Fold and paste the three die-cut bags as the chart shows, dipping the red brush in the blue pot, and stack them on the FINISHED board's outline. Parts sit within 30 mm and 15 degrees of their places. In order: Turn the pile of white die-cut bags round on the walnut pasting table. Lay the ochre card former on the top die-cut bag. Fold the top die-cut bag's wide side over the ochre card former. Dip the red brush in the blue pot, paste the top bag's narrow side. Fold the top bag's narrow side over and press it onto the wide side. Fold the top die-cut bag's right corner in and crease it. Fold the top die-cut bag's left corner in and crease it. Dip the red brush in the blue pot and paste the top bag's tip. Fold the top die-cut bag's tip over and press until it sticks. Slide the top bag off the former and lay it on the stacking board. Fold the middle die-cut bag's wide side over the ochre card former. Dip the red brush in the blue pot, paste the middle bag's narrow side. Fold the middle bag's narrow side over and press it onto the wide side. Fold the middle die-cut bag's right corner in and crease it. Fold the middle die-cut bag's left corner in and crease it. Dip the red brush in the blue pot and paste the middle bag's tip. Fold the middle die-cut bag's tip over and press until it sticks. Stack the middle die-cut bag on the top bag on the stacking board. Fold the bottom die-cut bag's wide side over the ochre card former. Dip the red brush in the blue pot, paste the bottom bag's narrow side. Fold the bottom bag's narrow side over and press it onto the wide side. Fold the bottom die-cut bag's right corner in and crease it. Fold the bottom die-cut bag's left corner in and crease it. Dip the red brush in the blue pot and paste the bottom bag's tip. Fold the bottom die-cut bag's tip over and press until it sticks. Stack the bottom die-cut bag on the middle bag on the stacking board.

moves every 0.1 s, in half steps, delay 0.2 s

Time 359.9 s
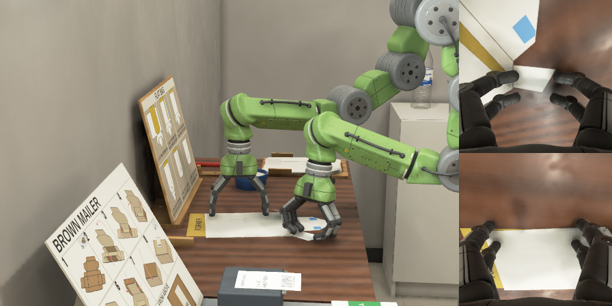C513 R503654719500600499600500505120t519432646i518568646m482568646r482432647e575591747 L543657677486599493583508445045t518531631i518470630m482470631r482530630e625610663

L500484504510500518500
L498484504t500497499
L498486505t500496499
L492482507t500496498
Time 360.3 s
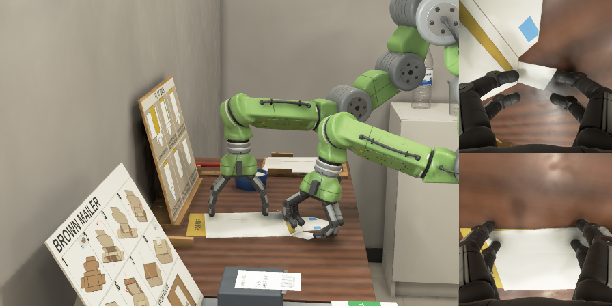C513 R503654719500600500600500506120t519432646i518568646m482567647r482432647e574591747 L543654677473596501581523446046t518532632i518470630m482470631r482530630e633609662

Rm500497501 L488478512499500497500t500495498
L484474515
L484474515497498497500t500494498
Rm500499500 L484478517496498494500t500496499
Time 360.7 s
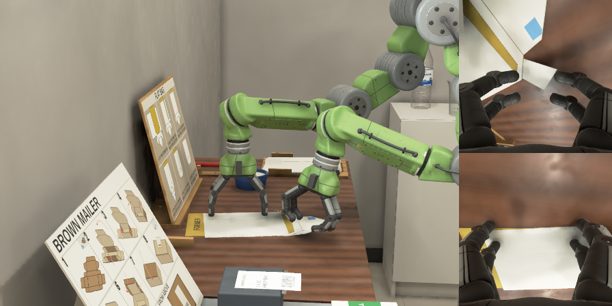C513 R503654719501600500600499506120t519432646i518568646m482566647r482431647e574591747 L542650679474596501581523446045t518531631i518470630m482470631r482530630e632609662

Rr500503500 L480482520496500494500
Rm500501500 L475486522496504494500
L472490523495506496500t500498501
L472494523497508497500t500501501
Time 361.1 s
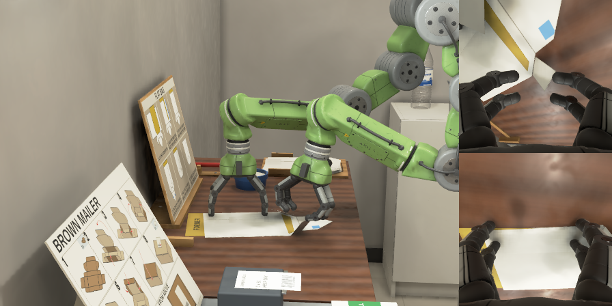C513 R503654719500600500600500505120t519432646i518568646m482566647r482432647e574591747 L538645682478597499582518445043t518529629i518470630m482470631r482530630e623610663

Rm500501500 L477496522497508497500t500502501
L478506525498510499500t500502501
Rm500501500 L478516525500510500500
Rr500500501 L481524522502508501500t500501500
